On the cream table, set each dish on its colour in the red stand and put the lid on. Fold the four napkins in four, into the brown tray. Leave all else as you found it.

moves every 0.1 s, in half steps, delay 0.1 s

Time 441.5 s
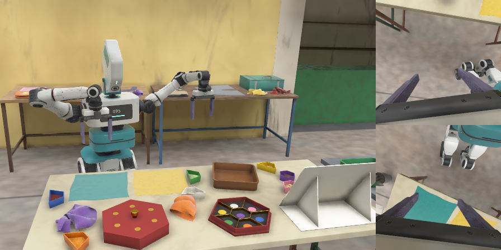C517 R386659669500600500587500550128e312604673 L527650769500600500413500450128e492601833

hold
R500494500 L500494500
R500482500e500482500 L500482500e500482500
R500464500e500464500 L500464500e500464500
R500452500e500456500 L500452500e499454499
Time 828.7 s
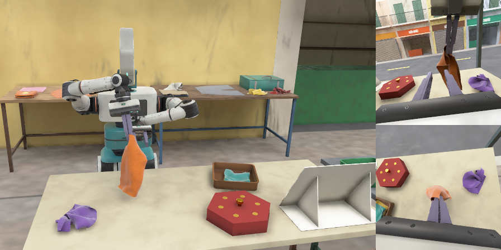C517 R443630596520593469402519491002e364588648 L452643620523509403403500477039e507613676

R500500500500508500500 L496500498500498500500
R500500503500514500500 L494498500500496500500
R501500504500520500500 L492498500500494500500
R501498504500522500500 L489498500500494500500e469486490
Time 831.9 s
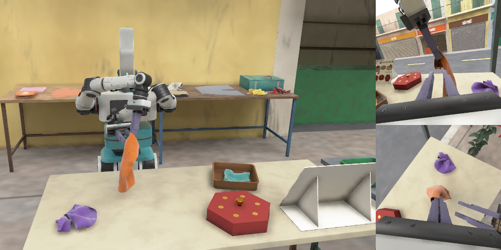C517 R444630602486593466437519575002e387584657 L438639619546509412411500453029e469593675

hold
L501500499e498492504
L504502496500502500503e498486507
L509502492497506500500
L515504489497508500506
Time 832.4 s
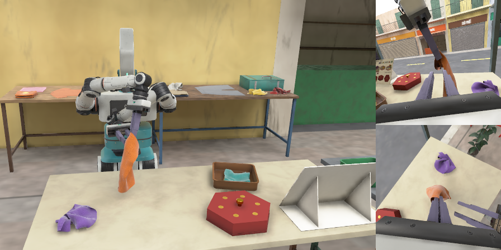C517 R444630602486593466437519575002e387585657 L439639618545508411411500455032e470591676

L517506486499508499500
L517506486499508499500
L517506486497508500500
L516506485497510500503
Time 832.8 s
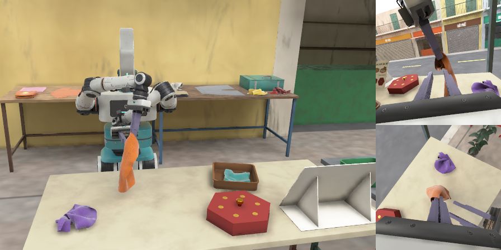C517 R444630602486593466437519575002e387585657 L443641615539506408408500461035e475590676

L515506484499508499500
L513504482500508500500
L511502479500506500500
L508500476500506500500e510492505
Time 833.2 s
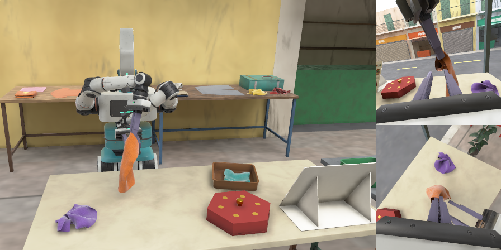C517 R444630602486593466437519575002e387585657 L446642611533505406406500467038e480589676

L505500476
L505500476500504500500
L506502478500504500500
L506502478
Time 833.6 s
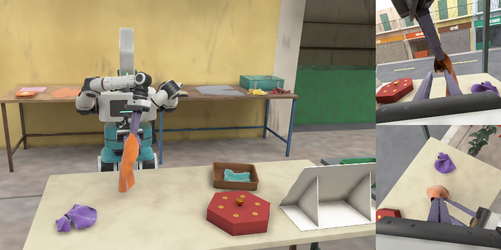C517 R444630602486593466437519575002e387584657 L447642605530505405405500470038e482589677

L505502479500502500500
L505500479
L505500479
L505500482
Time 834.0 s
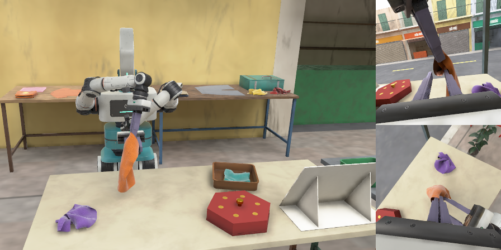C517 R444630602486593466437519575002e387584657 L448642601530505405404500470038e483589677

L505500482e501498501
L505500482e499498501
L502500487
L502500493
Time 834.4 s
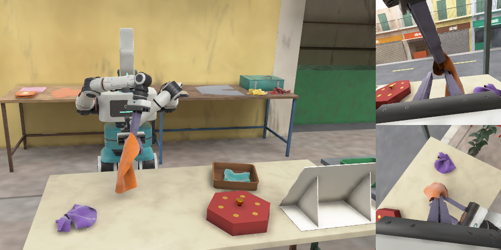C517 R444630602486593466437519575002e387585657 L449642597530505405405500470038e483590677

hold
hold
L500500500
hold
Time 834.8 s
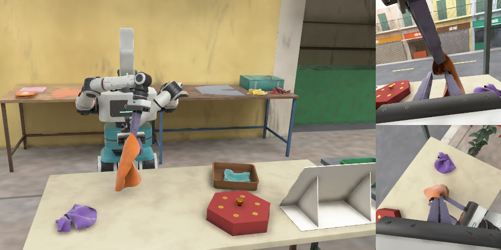C517 R444630602486593466437519575002e387585657 L449642597530505405404500470038e484590677

hold
hold
hold
hold
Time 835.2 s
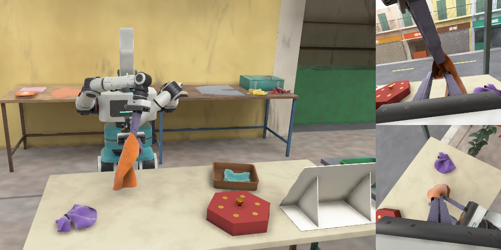C517 R444630602486593466437519575002e387585657 L449642597530505405404500470038e484590677

hold
hold
hold
hold
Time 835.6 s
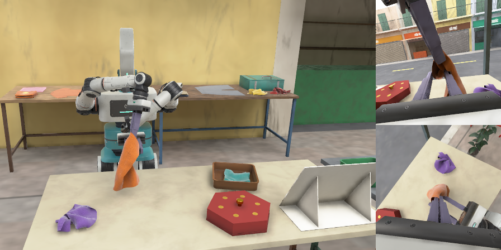C517 R444630602486593466437519575002e387585657 L449642597530505405404500470038e484590677

hold
hold
hold
hold
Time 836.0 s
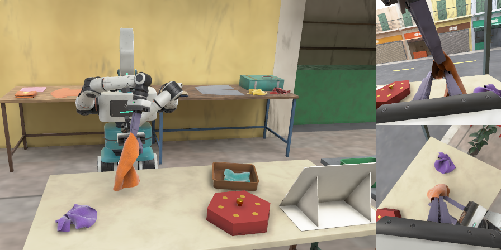C517 R444630602486593466437519575002e387585657 L449642597530505405404500470038e484590677

hold
hold
hold
hold
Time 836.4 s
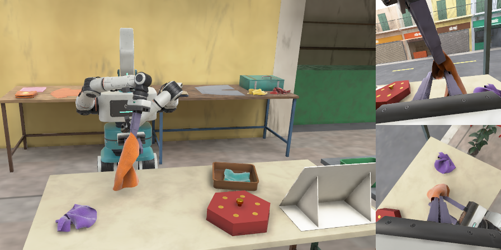C517 R444630602486593466437519575002e387585657 L449642597530505405404500470038e484590677

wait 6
L500500500500500500492
hold
hold
hold
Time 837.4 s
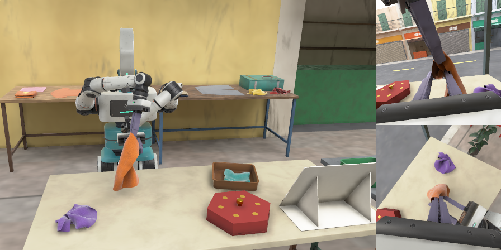C517 R444630602486593466437519575002e387585657 L449642597530505405404500470030e484590677

L500500500500500500493
hold
L500498500500500500492
hold
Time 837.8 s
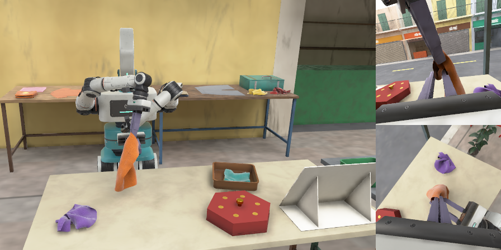C517 R444630602486593466437519575002e387585657 L449642597530505405404500470016e484590677

hold
L500500500500500500494
hold
hold
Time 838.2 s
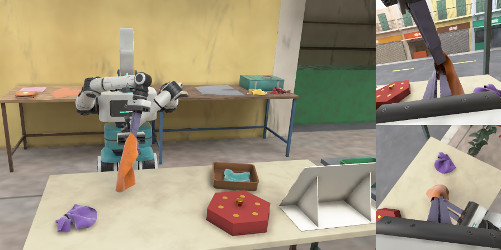C517 R444630602486593466437519575002e387585657 L449642597530505405404500470009e484589677

hold
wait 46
L500498500500500500495
hold
hold
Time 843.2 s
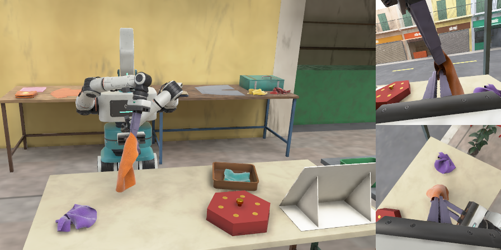C517 R444630602486593466437519575002e387585657 L449642597530505405404500470009e484589677

hold
hold
hold
hold
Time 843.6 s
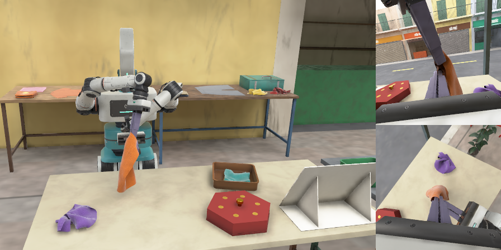C517 R444630602486593466437519575002e387585657 L449642597530505405404500470002e484589677

hold
hold
hold
hold
hold
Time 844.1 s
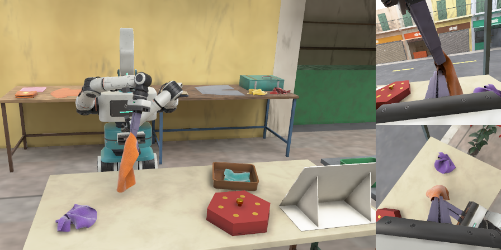C517 R444630602486593466437519575002e387585657 L449642597530505405404500470002e484589677

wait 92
R499500501500496500500 L501500501503500500500
R499500501501490501500 L501500501506502500500
R497500503501482501500 L503498503508504500500
R497502503504476502500 L505498506511506500500
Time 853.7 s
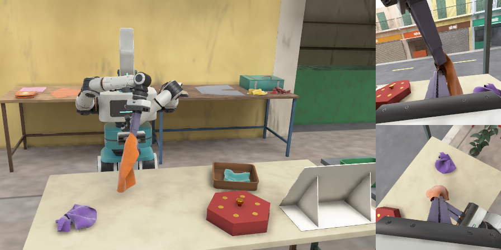C517 R444630603488593465433518572002e385584656 L449642597529507404404501471002e486588678

R496500504504470502500 L507498507516506499500
R494502505504468502500 L505498509516506499500
R494502505504468502500 L505498509516506499500
R494502505504468502500 L507498507516506499500e523476522
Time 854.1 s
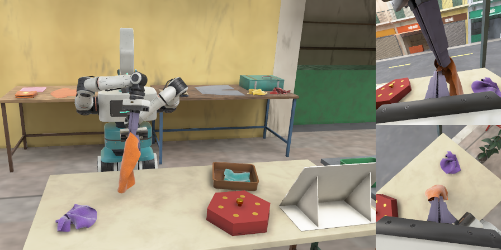C517 R443630603494594466418515555002e378584654 L451641599524518405403504476002e492584682

R496502504504468502500 L507498507516506499500
R494502503504468502500 L505498509516506499500
R494502505504468502500 L505498509516506499500
R494502505503468503500 L505498509516508499500
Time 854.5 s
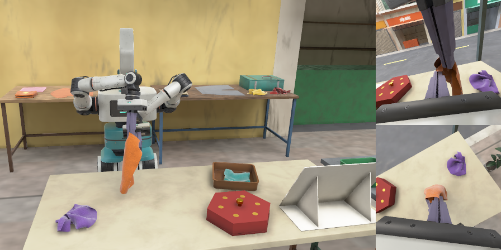C517 R442631604501595468407513534002e371584652 L452641600520529406402507481002e498579687

R494500505503468503500 L505498509517508501500
R494500505504468502500 L508496509517506501500
R494502505504468502500 L507496510516506499500
R493502507504466502500 L504498510514508498500e516484523
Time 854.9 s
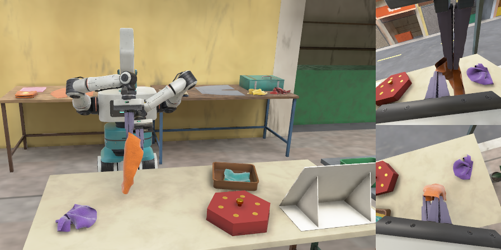C517 R440631606507596471401511510002e367586650 L453640602515540410401509488002e504576692

R494502508503466503500 L504498510516510496500
R493502510503468503500 L504496513516514496500
R494504511500468503500 L502498514516516494500
R495504513500468503500 L501500516516518491500
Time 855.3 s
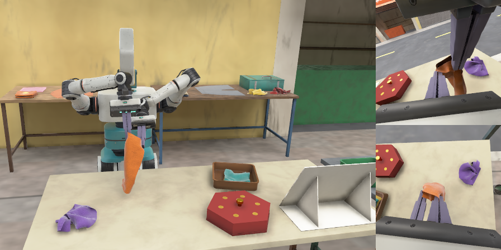C517 R439631607512596476402509485002e362587649 L454639605508550414401513498002e508574697

R494502514500468503500 L499498517516520491500
R494502514500468503500 L501498518514520492500
R494502514500468503500 L501498518514520492500
R494504514500468503500 L501498518516520491500
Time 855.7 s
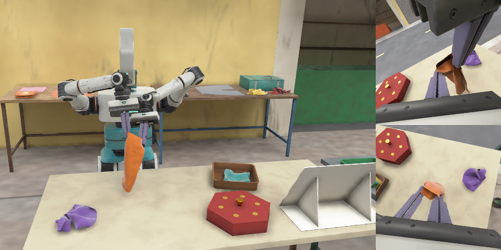C517 R438632611516596478408507461002e358589648 L454639609500560420403519514002e514572703

R494504514500468503500 L501498518516520491500e512492522
R494504514500468503500 L501498518516520491500e512494519
R494502514500468503500 L501496518516520491500e515500513
R494502514500466503500 L501496518514522492500e517506509
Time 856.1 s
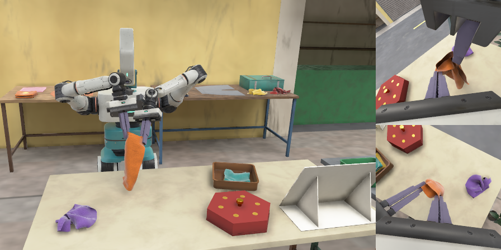C517 R436633614519597482420504440002e355591647 L454638613492569428408523531002e517571707

R494504514500466503500 L501498518514522492500
R494504514500468503500 L501498518516520491500
R492502515499468501500 L502498520516522491500
R492502515499468501500 L501498521516522491500
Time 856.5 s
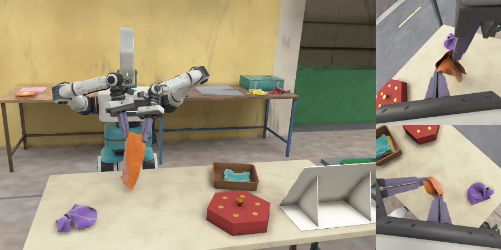C517 R435633617521597487438503422002e352592646 L454638617486577438416524548002e520574708

R494504517499468501500 L499500523514524492500
R495504518499468501500 L498500524514526492500
R494504520500468500500 L498500524514528492500
R495504521500468500500 L496500525516528494500
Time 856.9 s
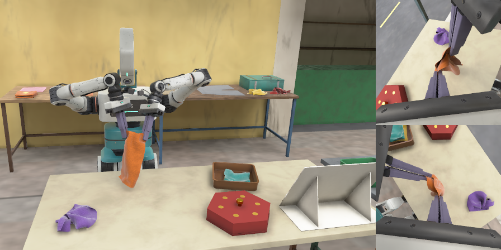C517 R433634621523597491459501409002e349595646 L454637622481585451428522566002e523577706

R494504520497468500500 L495500527516528494500e502510493
R492506521497468500500e484504501 L496498528514528495500e499506493
R494504522497466500500 L496498528514530492500
R495504521497466500500 L498500527514530492500
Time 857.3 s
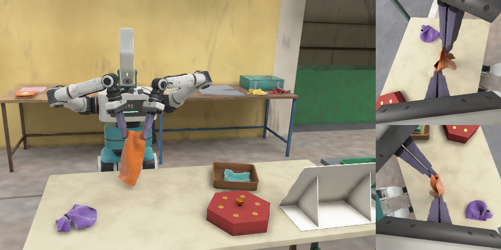C517 R432635625525597495483499401002e346596646 L453637628475591466445516582002e523579704

R492506521500468500500 L498500527516528494500
R492504521500468500500 L499498525516528494500
R494504520497470500500 L499498525513526493500
R494504517497472500500 L499498523512524495500
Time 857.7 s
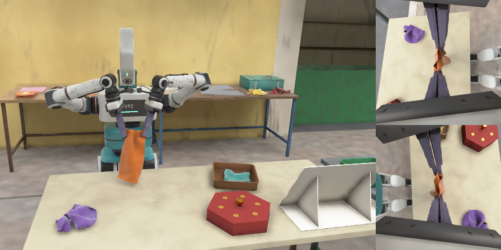C517 R430636630526597500508498400002e344598645 L453637634474595482465509593002e521581700

R495502513499480501500 L499500517510518496500
R497502508500488500500 L500500511507512496500
R498502504500494500500
R499500501
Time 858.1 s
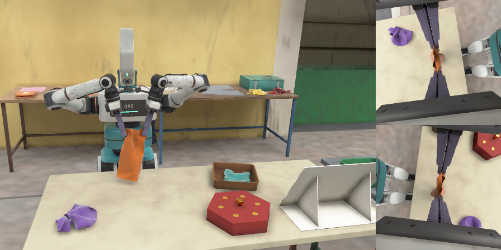C517 R430637632526597502521497402002e344599645 L453637638476597491477503597002e520582698

hold
hold
hold
hold
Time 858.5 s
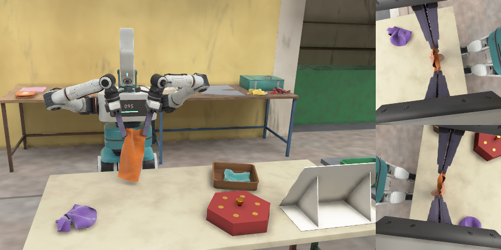C517 R429637632526597502521497402002e344599645 L453637638476597491477503597002e520582698

hold
hold
hold
hold
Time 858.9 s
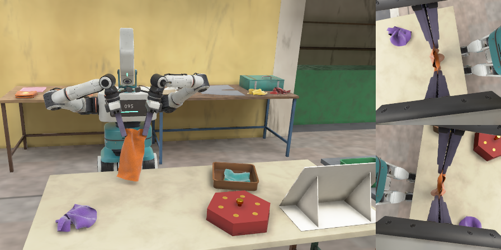C517 R429637632526597502521497402002e344599645 L453637638476597491477503597002e520582698

hold
R499502501499498501500 L500500503500500503500
R498502504498498504500 L500502506
R495502507498500510500 L500502508498500504500
R494504508497500511500 L500502508498500504500e512500513
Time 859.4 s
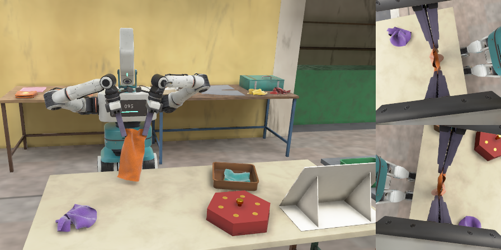C517 R429637633522597501522496403002e345598645 L452637639474596490477503597002e521582699

R494506511497500514500 L500502511498502507500e514500515
R494506511497500514500 L498500513498502507500e516504515
R494504511497500514500 L501500513498500507500
R491504511497500514500 L501502513498500507500
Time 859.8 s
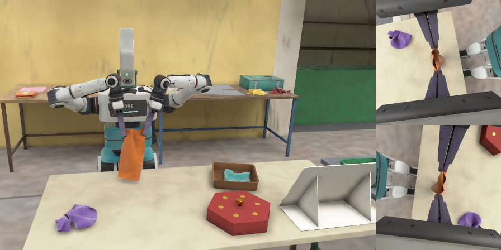C517 R428638636513599499522496403002e349596645 L452637641469594489477504597002e525583703

R491506511497500514500e517480506 L498502513498500507500
R493506510497500514500e517474509 L500502511500500506500
R494504511497500514500e518474511 L501502513500502506500
R493504510497500514500e517478509 L501500513500500506500
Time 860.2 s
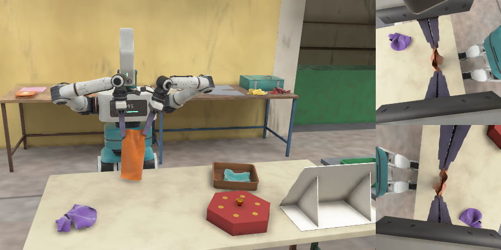C517 R427639638503600496523496403002e352591647 L452638644465593488477504597002e528585705

R493504507498500510500e513486505 L501500510498500504500
R496502504500500508500 L501500504500500503500
R496502501
L504498499500500500500
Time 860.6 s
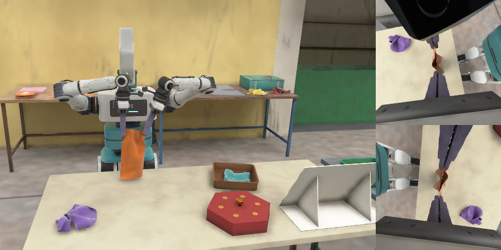C517 R426639639497600496523496403002e355589648 L452638645462592488477503597002e530586706

R496502498500500500500
L503498500
hold
R497502500
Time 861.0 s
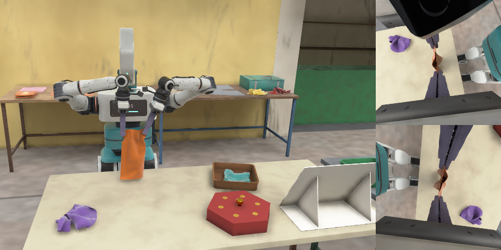C517 R426639639498600495523496403002e354589648 L452638645462592488477503597002e530586706

hold
hold
hold
hold
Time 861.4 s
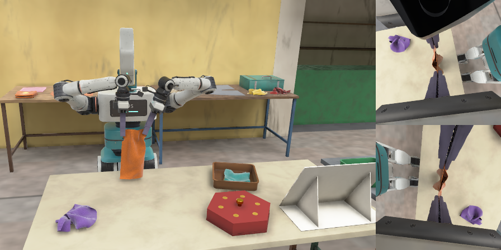C517 R426639639498600496523496403002e354589648 L452638645462592488477503597002e530586706

hold
hold
hold
hold
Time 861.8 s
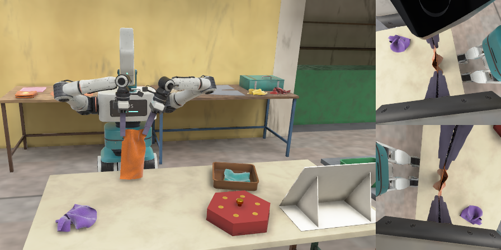C517 R426639639498600496523496403002e355589648 L452638645462592488477503597002e530586706

hold
R499506496 L504502496
R497512491 L505508493
R499520484 L506516486
R501524480 L508522479
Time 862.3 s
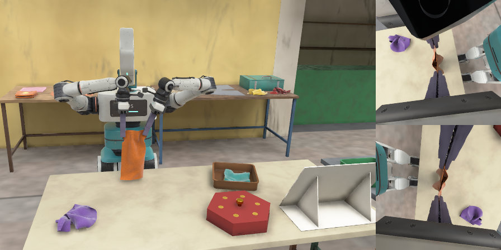C517 R426641638498600496523496403002e355590647 L452640644462592488477504597002e530587705

R502526473 L509524475
R503528470 L512524472500500497500
R504526469 L512522469
R504524466 L511522468
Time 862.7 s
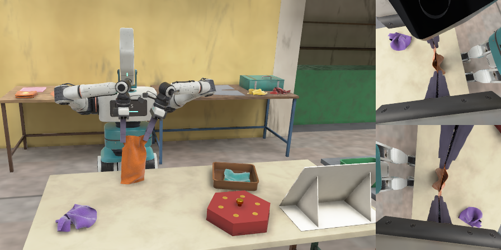C517 R428646632498600496523496403002e356593646 L453645638463592488477503597002e529589702

R503526468 L511522468
R503526468 L511522468
R503526468 L510524469e492508486
R504528469 L511524471e491506487
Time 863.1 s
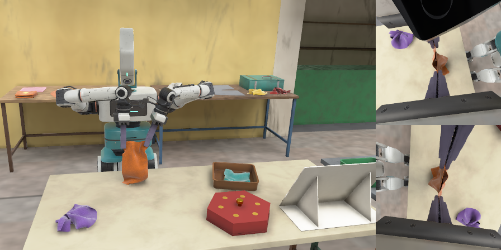C517 R429652625498600496523497403002e358596644 L455650631463592488477503597002e527592698

R504528469 L511524471
R503526468 L511524471
R503526468 L510524469
R503528468 L510524469
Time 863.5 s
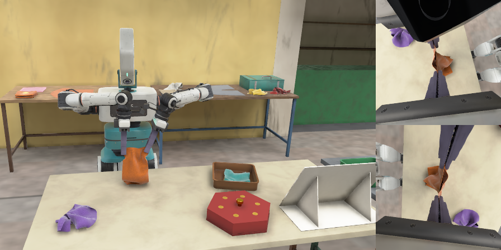C517 R431657619498600496523497403002e361600643 L456656625463592488477503597002e525595694

R504528469 L512524469
R504528469 L512524469
R503528468 L510524469
R503528468 L510524469
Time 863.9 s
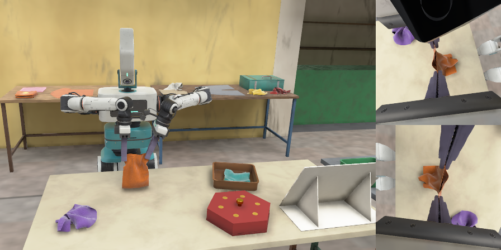C517 R432662613498600496523497403002e364603643 L458661619463592488477503597002e523599690

R503528468 L511524471e488512484
R503528468 L511524471e486510485
R503528470 L510526469e486514485
R501528469 L511526471e486516483
